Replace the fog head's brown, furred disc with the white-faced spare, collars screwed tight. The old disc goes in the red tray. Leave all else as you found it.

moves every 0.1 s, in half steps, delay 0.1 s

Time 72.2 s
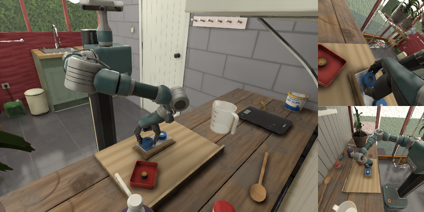C527 R496615392500600500403500526037t516521624i524574626m506573625r490542556l478541551e445545380

R499498503500612500500t502519496i499488498m500490497
R499498503498610501500t502517496i499489498m500492497
R499498503498610501500t502520495i498488497m500490496
R499498503498612501500t502523494i498487497m500489496
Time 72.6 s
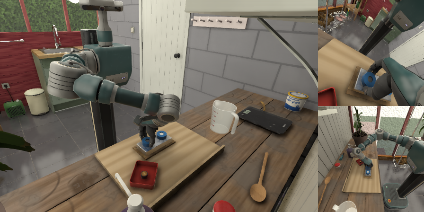C527 R496615392500600500454500589038t516520624i524574626m506573626r490543556l478541551e434546375

R499498503500612500500t503525493i498485496m500488496
R499498503500612500500
R499498503498612501500t503524494i498486497e405470496
R499498503497606499500t501512498i499493499m500494499
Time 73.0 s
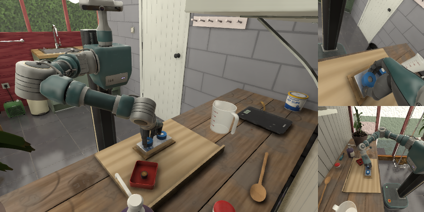C527 R496615392499600500544500590038t515521624i524573625m507573625r490543556l478541551e409543371

R499500503497598499500t500499500i500501500m499500500
R500498504499574498500m500501500
R500498504500538500500t500499500i500502500m500501500
Rt501499500i500502500m500502500
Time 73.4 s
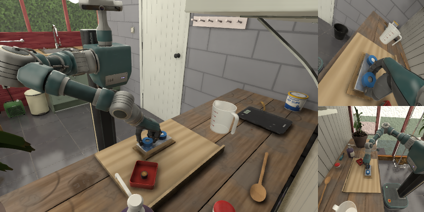C527 R496614392500600500587500550041t515518624i524575626m506575626r490543556l478541551e401535372

Rt501497500i500503500m500503500
Rt501493500i500506500m500506500r500499502l501498502
Rr500498506l500498505
Rt500497500r500499504l500498505
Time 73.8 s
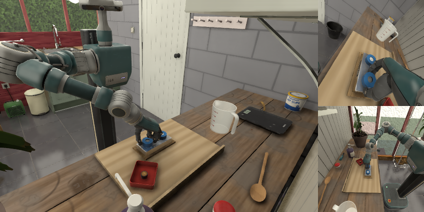C527 R496614392500600501589500545051t515514624i524580626m506580626r490542557l479540552e401534373

R499500503500496500500r500499507
R501500502500466500500
R501498502500432500500r500499504l501500502
R501498502500408500500r500500502
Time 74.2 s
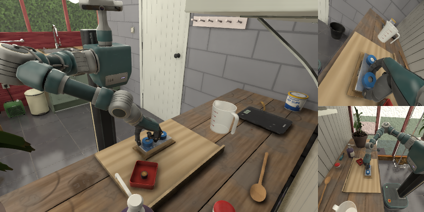C527 R496614392499600500584500554054t515512624i524582626m506581626r490540564l478539556e402537372

R502496504501394497500
R502496504501388497500l500500502
R502496504500388500500e600516511
R502498504500388500500
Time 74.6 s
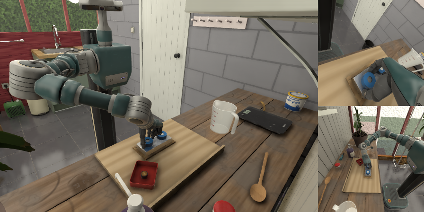C527 R496614392500600500525500597054t515512624i524582626m506581626r490540566l479539558e415546371

R501498502500388500500
R499500503500388500500e589498528
R499500503498388501500
R501498502498386501500e569480532
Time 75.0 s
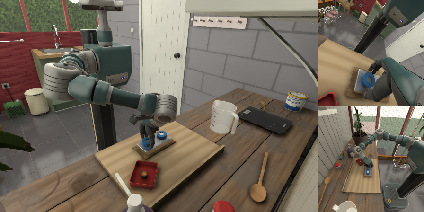C527 R496614392501600501446500584054t515512624i524582626m506581626r490540566l479539559e435547375

R500498500497386499500e561466531
R500498500497388499500e548448532
R498498501498388501500e531446528
R499498503498388501500
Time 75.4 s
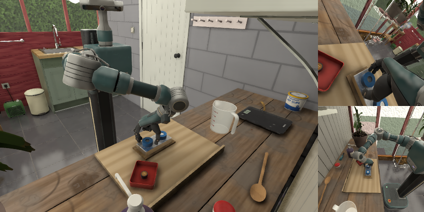C527 R496614392501600500401501516054t515512624i524582626m506581626r490540566l479539559e447540382

R499500503500390500500
R501500502500390500500e486466502
R501498502500388500500
R499498503500388500500
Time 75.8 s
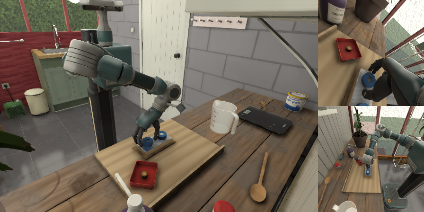C527 R496614392501600500421500438054t515512624i524582626m506581626r490540566l479539559e447532384

R499500503502390499500e443486476
R499500503502390499500
R499500503500390500500
R499498503500390500500
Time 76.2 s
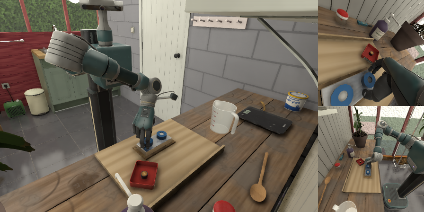C527 R496614392500600501493501400054t515512624i524582626m506581626r490540566l479539559e435527380

R499500503502388499500e386514471
R501500502502388499500
R500502500501390497500t500501500i500499500m500498500
R500502500501398497500t500505500i500495500m500495500
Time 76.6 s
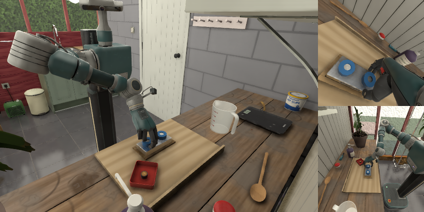C527 R495614393499600500576501435054t515512624i524582626m506581626r490540566l479539559e408529374

R500502500502408499500m500495500
R502500499502428499500t500505500i500495500m500494500e488462514
R504498498501462497500t500504500i500494500m500500499
Rt500504500i500494500m500501500
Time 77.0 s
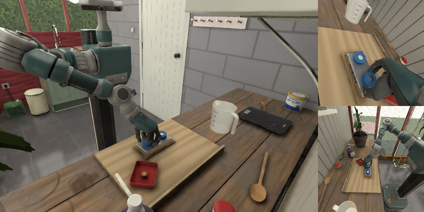C527 R495615392499600500599501487045t515517624i524577626m506577626r490540566l479539559e403525376

Rt500499500i500494500m500502500
R499500503500514500500t500506499i499496499m500496499
R500502504501546502500t501516497i498492498m500490498r500500497l500501498e485562480
R500500504500576500500t502526494i498487497m500487497l501500497e496582476
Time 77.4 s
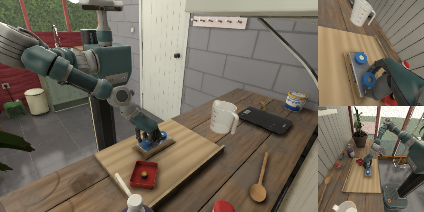C527 R496614392500600500599500488042t515518624i524573626m506577625r490540566l479539559e403524376

R498498501498598501500r500500497l501501497
R500498500496608502500t503524494i498485497m499487497r500500497l501501498
R501500502496612502500i498484496m499486496r500500497l500500498
R500498500498612501500m499487496r500500497l500500498
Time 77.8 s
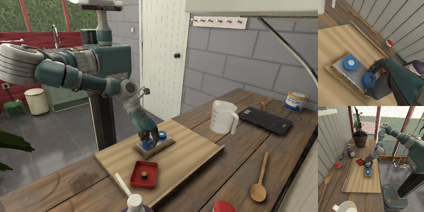C527 R496615393500600501571501430037t515521624i524573626m507574625r490540562l479540556e410535372

R498498501498612501500i498486496r500500497l500500498e604502520
R499498503498614501500e603498529
R499498503496614502500t502525493i498486497r500501497l500501498
R499498503499612503500e575500530
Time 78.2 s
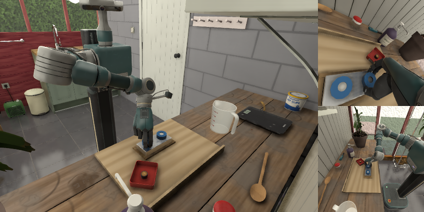C527 R496615392501600501495501400037t516520624i524572625m506573625r490540559l479540554e432536376

R499498503499610503500e566482533
R499498503496612502500r499501499l500501499e554482532
R501498502498612501500e536502520
R501498502498612501500
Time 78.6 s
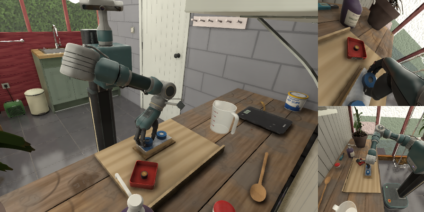C527 R496615392500600500423500436037t515521624i524572626m506573625r490541557l478541552e446535383

R501498502498612501500
R501498502498610501500r500501499l500500499
R499498503500610500500
R499498503500612500500e463516479
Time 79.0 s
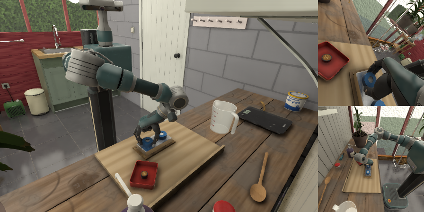C527 R496615392500600499403500524037t515521624i524572626m506574625r490542556l478542551e446541381

R499498503498612501500
R499498503498610501500
R499498503500610500500
R499498503500612500500
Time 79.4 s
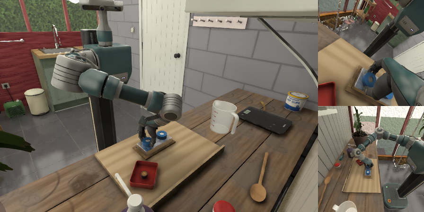C527 R496615392500600499443501582037t515521624i524572626m506574625r490543556l478542551e437543377

R501498502498612501500
R501498502498612501500
R499500503500612500500
R499500503499612498500t502518496i498489497m500490497
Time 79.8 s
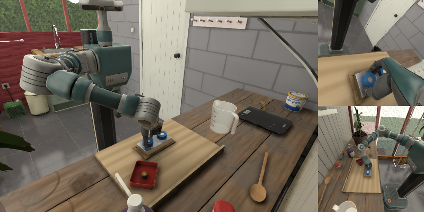C527 R496615392499600500533501594037t515521624i525572626m506574625r490543556l478542551e413541372

R499500503497606499500t501506499i499496499m500497499
R499500503498594501500t500499500i500501500m500501500
R499498503499558498500t500499500i500501500m500501500
R499498503499522498500t500498500i500501500m500501500
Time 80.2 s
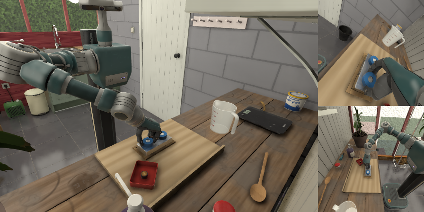C527 R496615392499600501584500554039t515520624i525574626m506575625r490543556l478542551e404532373

Rt500498500i500502500m500502500
Rt500495500i500506500m500505500r500499502l500499501
Rt500493500i499508500m500507500
Rt500495500i499505500m500504500r500500505l501498505
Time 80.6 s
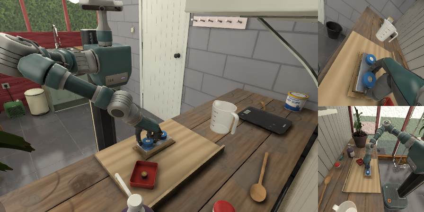C527 R496615392500600501589499545046t515517624i525577626m506578625r490542556l478542551e403529374

R500500504m500501500r500499504l501499504
Rr500499507l501499506
hold
R499500503r500499504l501499504
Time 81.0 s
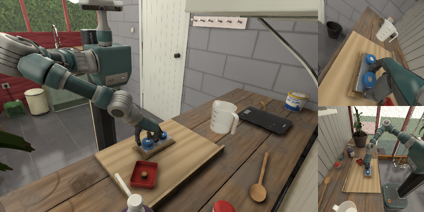C527 R496615392500600501589500545055t515512624i524582626m506582625r490541562l478540556e403529374

Rl500500502
hold
R502500504498478501500
R502498504498438501500
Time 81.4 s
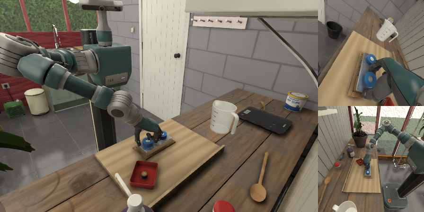C527 R495615392500600501589500545055t515512624i524582626m506582625r490540566l478539560e403529374

R501498502500408500500
R501496502502396499500
R502496504502390499500e587530501
R502496504502388499500
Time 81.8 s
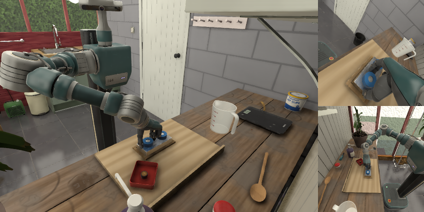C527 R496615392500600499549501587055t515512624i524582626m506582625r490540566l478539560e410541371

R502496504500386500500
R499498503500386500500
R499498503500388500500
R501500502498388501500
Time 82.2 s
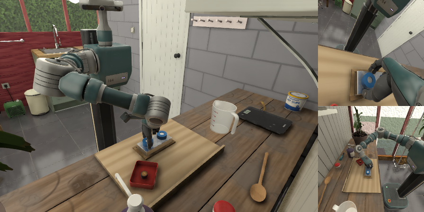C527 R496614392501600500468500595055t515512624i524582626m506582625r490540566l478539560e430544374

R501500502498388501500e574488532
R501500502498388501500
R501498502498388501500e545466529
R499498503497388499500e532456526
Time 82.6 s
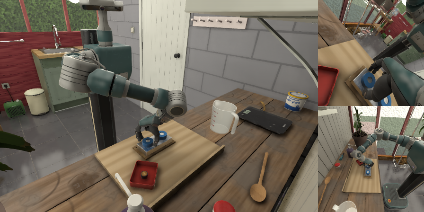C527 R496615392501600501405500531055t515512624i524582626m506582625r490540566l478539560e446541381

R499496503497388499500
R499498503500388500500
R499500503500388500500e491468504
R499500503500390500500
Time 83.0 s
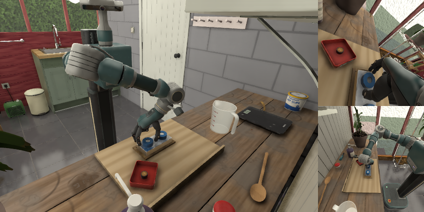C527 R496614392501600500413501450055t515512624i524582626m506582625r490540566l478539560e447533384

R499498503500390500500
R499500503500390500500e445486477
R499500503500390500500
R501500502500388500500
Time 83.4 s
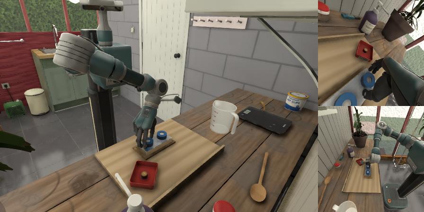C527 R496614392501600500468500405055t515512624i524582626m506582625r490540566l478539560e440529381

R501498502502388499500
R499500503502390499500
R499500503502390499500
R501500502502388499500
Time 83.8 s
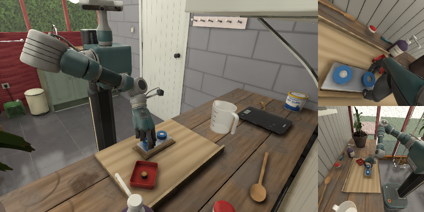C527 R496615393500600501548501412055t515512624i524582626m506582625r490540566l478539560e421527376

R500500500501394497500t500505500i500496500m500495500
R500502500501406497500e448482506
R501502502502416499500t500505500i500495500m500495500
R504500500502440499500t500504500i500499500m501500500e518440523
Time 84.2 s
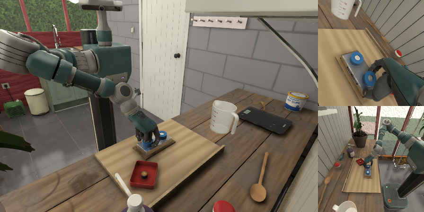C527 R495615393499600500596501471049t515515624i524580626m506579625r490540566l478539560e404526375

R504496498501472497500t500502500i500498500m500498500
Rt501511499i499494499m500493499r500501498l501500498
Rt502521496i499488498m499488497r500500497l501500497
R500502504500516500500t502525493i499487497m500487496r500500497e486528488
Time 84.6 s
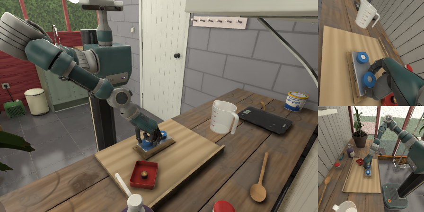C527 R496615392500600501600500499042t515519624i524576626m506576625r490540565l479539559e407518378

R500502504498546501500t501515496i499492498m500492497r500500497l501500497e469572472
R500500504498570501500t501506499i500497500m500497499r500500497e474596468
R501500502498590501500t502505500i500498500r500500497l500500498e509586475
R501500502498602501500t502505500r500500497l500500498
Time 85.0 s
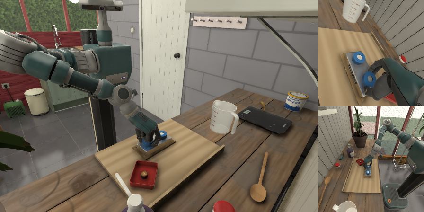C527 R495615393499600501596501471039t514521624i524575625m506575625r490540561l479539556e402530374

R501500502498610501500t501505499l500500498
R503500501498612501500t501508499i499495500m500495500r500501497l500501498
R503500501496612502500t501508499i499496500l500501498e608508514
R501498502496612502500t501508499e608498525
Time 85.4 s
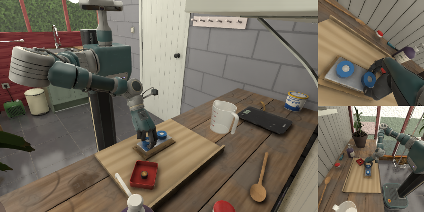C527 R496615393500600502547501412040t515519624i524574625m506574625r490540558l479540553e418537373

R501498502496612502500t501507499i499499499m500498499r499502500l500501499
R501500502499614503500t501505499l500501501e584502530
R501500502499614503500t502504500r500501502l500500502e575482536
R501498502499612503500t502505500i500499500m500498500r500499503e562478535
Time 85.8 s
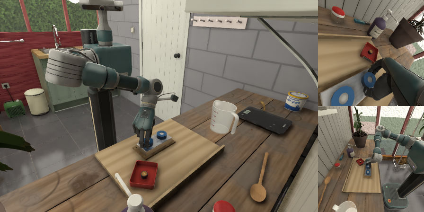C527 R496615393501600501466501406040t514519624i523574625m506574625r490542557l478541552e438538378

R501498502498612501500t503510499i500498500m500497500r500499502e545494525
R501498502498614501500t503511498i500497500m500496499r500500499l501500499e531500517
R500498500498614501500t503509499r500501498e519506509
R500498500500612500500t502507499
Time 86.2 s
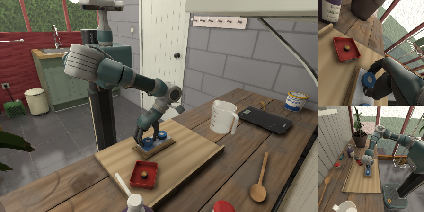C527 R496615393501600500408500461040t515519624i524574625m506574626r490541559l478541554e448536383

R501498502500612500500t502505499i500498500m500497499e486520488
R500498500500614500500t502504500r500500501l500500501
R500498500500614500500m500498500r500499502l500500502
R501500502500614500500t502504500i499499500r500499503l500499502
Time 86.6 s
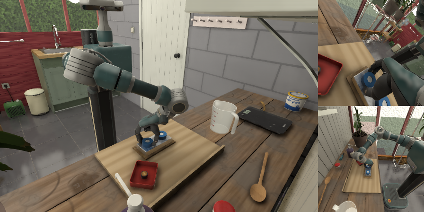C527 R496615392500600499409500542040t515519624i524575625m506574625r490542558l479541553e446539381

R501500502499614498500l500499502
R498500501499614498500t502503500r500500502
R498500501500614500500i500499500r500500502l501500502
R499500503500612500500t501503500
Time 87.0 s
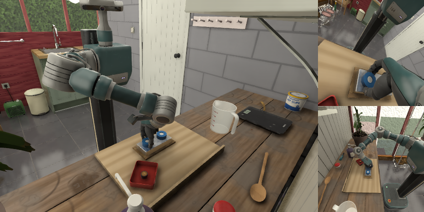C527 R496615392499600499469501595041t515518625i523575626m506574626r490541561l478540555e432541375

R501498502499604498500r500500502
R501498502499590498500t502505499l500500501
R501498502499562498500t503514497i500496499m500493498
R503500501499534498500t504524494i499490498m499488496r500500498l500500498
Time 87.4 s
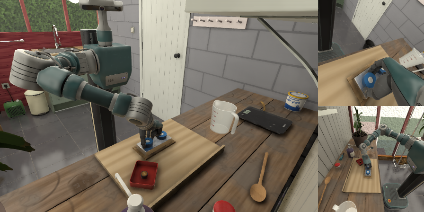C527 R495615392498600500542501591041t514518625i524574626m506575626r490541563l479540557e414538372

Rt504530491i499487497m499484494r500500497
R501498502499504498500
Rt503529491i498487497m500484495r500500497l501501498
Rl501501498
